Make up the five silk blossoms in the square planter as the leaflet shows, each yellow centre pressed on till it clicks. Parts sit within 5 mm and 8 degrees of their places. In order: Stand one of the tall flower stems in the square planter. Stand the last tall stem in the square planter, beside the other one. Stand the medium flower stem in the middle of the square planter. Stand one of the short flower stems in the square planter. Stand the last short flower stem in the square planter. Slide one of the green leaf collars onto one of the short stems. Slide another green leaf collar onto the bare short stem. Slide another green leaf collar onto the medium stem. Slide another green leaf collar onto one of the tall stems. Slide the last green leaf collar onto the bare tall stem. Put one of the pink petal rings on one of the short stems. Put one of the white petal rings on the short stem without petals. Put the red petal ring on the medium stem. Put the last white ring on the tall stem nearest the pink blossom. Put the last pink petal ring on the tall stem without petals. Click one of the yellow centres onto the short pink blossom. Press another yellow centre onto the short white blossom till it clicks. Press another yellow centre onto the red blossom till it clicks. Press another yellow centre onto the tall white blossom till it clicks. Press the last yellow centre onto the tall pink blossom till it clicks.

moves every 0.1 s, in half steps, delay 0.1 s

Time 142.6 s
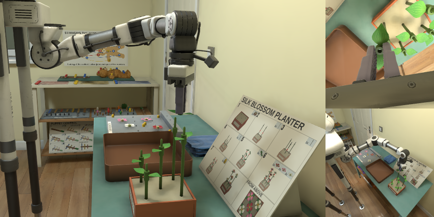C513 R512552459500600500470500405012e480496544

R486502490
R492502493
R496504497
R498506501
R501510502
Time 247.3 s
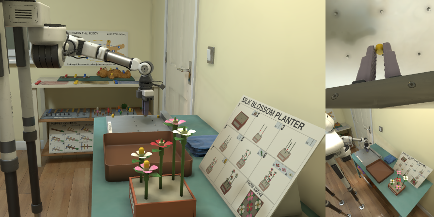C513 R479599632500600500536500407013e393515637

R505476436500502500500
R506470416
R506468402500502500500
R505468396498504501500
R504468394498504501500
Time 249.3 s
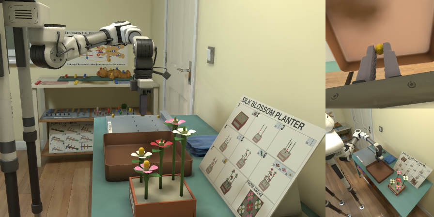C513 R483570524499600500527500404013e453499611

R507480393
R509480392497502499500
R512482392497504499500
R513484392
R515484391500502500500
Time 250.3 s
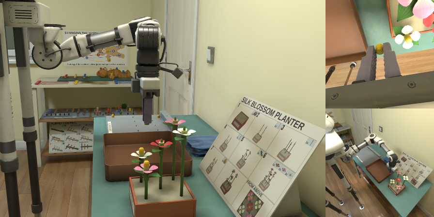C513 R490561466499600500522501403013e480496558

R545500409497504499500
R548504423
R542506447499502498500
R533508469
R521506489
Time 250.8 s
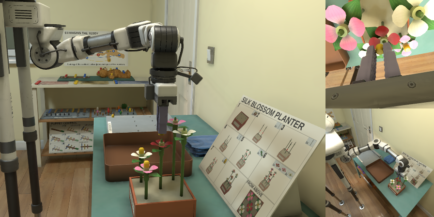C513 R501562445498600500520501402013e481501534

R510502497
hold
hold
hold
R493502499
R487504498
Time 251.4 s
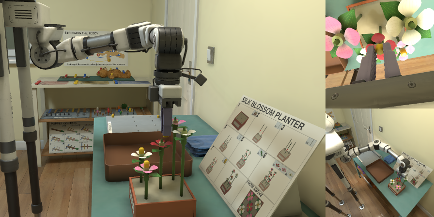C513 R503562444499600500520500402013e480501531

R487504498
R493504499
R496506500
R498506501
R500508500
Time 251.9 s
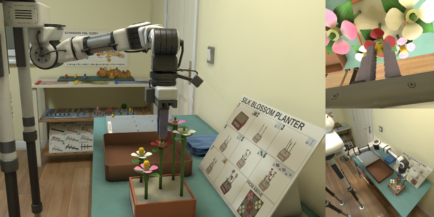C513 R500563444499600500520500402013e481502531

R500510500
R500508500
hold
hold
hold
R500506500
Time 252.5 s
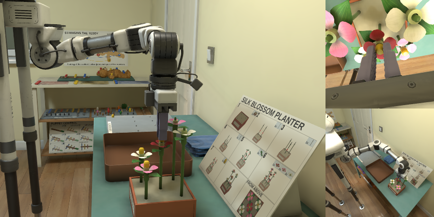C513 R500565444499600500520500402013e481503532

R500510500
R500510500
R500508500
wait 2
R500506500
R500502500
R500498500
R502494499
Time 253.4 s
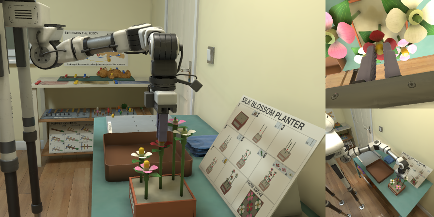C513 R500566444499600500520500402013e481503531

R500492500
hold
hold
hold
R502504499
R500508500500500500514
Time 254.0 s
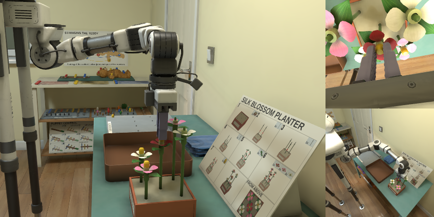C513 R500565444499600500520500402013e481502531

R500508500500500500507
hold
hold
R500502500
hold
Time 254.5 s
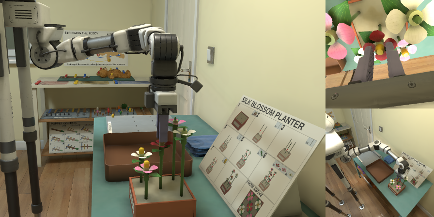C513 R500566444499600500520500402020e481503531

hold
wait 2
R500480500
R500460504
R499442521500498500500
R496436540500496500500
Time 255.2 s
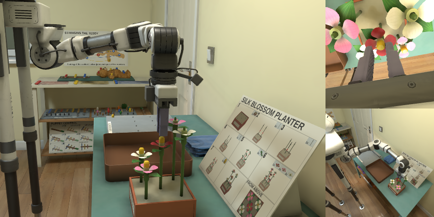C513 R500561444499600500520500402020e480501532

R498446569500496500500
R496462592500496500500
R496480606500494500500
R495492611501494502500
R495502611501496502500
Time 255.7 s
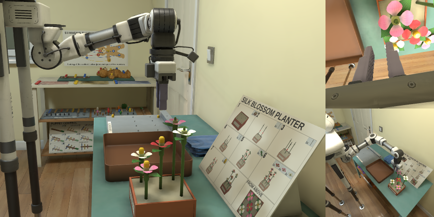C513 R500550467500600499524500403020e480493552

R495508611501496502500
R496512610501494502500
R496516610
R496520610500496500500
R496520608500494500500e452502595
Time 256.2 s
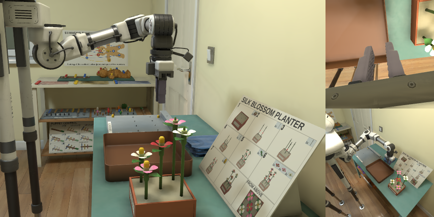C513 R498552496500600499528500404020e473493580

R496520608501494502500
R496522608503496501500
R496526608503496501500
R496526608500496500500
R496526608500494500500
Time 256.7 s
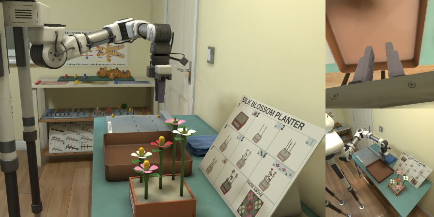C513 R497559526500600500533500405020e459496604

R496526608
R496528606501496502500
R496528606501494502500
R496530606
R497530607502496499500
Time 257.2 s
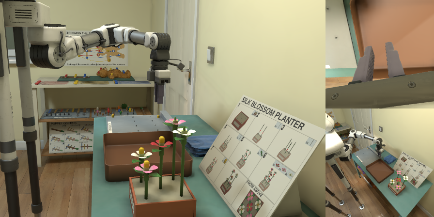C513 R496566555499600499537500407020e440501622

R497530607502494499500
R496530606
R496532606500496500500
R496532606500494500500
R496532606502494499500
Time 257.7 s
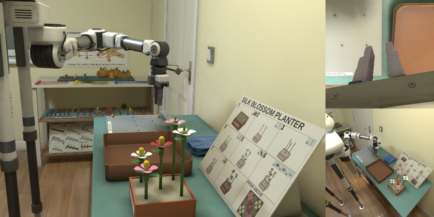C513 R496574584500600499541499409020e421507632

R498532605502496499500
R498532605500496500500
R496532606500494500500
R497532607502494499500
R498532605502496499500
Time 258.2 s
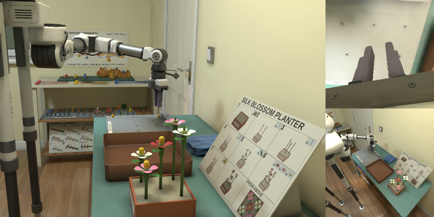C513 R495583612500600499545499411020e409512635

R498532605502496499500
R498534605503496501500
R498534605500494500500
R500534604500494500500
R501532606502496499500
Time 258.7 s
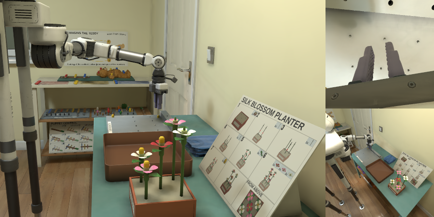C513 R494593641500600499549499413020e406518636

R502532603502496499500
R502530598502496499500
R501526588502496499500
R503520566
R503512544
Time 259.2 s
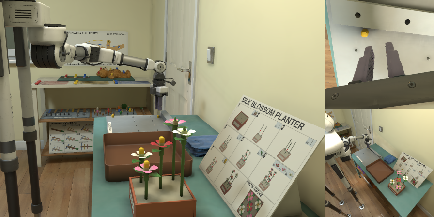C513 R494601667500600499552499415020e411524635

R504506521
R502502508
hold
hold
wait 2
R498506501
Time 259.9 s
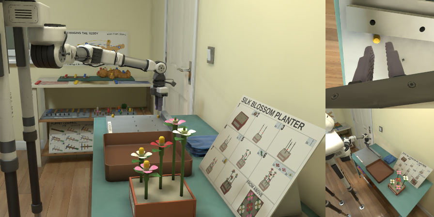C513 R495602671500600500552500415020e414526634

R496516502
R495526503
R495530503
R496530502501500502500
R498526501
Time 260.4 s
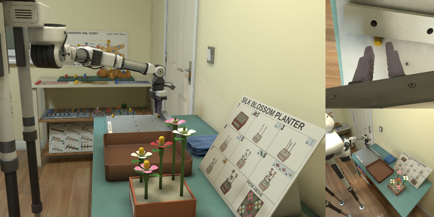C513 R494608672500600500552500415020e414528634

R501518502
R501512502500500500487
R500508500
hold
hold
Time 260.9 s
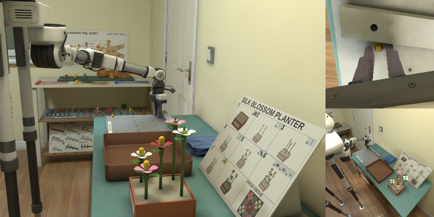C513 R494612672499600500552500415018e415530634

hold
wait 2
R500488500
R499476498
R499460494
R501450488
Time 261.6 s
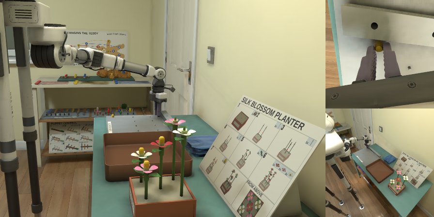C513 R494609672499600500552500415013e415529634

R502454486
R501466488
R501482493
hold
hold
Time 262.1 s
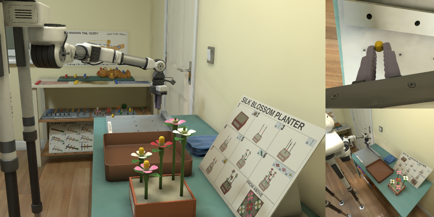C513 R494599669500600500552500415013e412523635

hold
R501492481
R504484460500502500500
R507472435500504500500
R509466414500504500500
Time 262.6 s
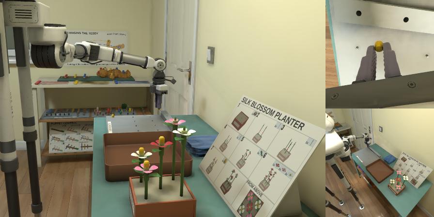C513 R494597663500600500551501414013e411522635

R512462401500504500500e483480502
R513462396498504501500
R513464394498504501500
R513464392498506501500
R513462392497506499500
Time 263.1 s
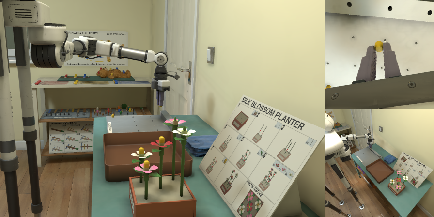C513 R497587636500600501548501412013e408516636

R513466392497504499500
R514466393500504500500
R514466393500506500500
R513468392498506501500
R513470392498504501500
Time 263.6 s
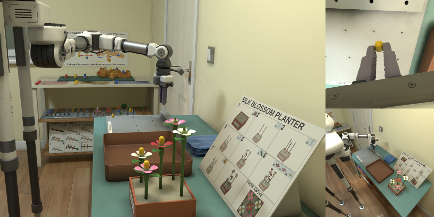C513 R501577607500600501543501410013e415509634

R513470392498504501500
R513470392498506501500
R513470392500506500500
R513472392500504500500
R515472391500504500500
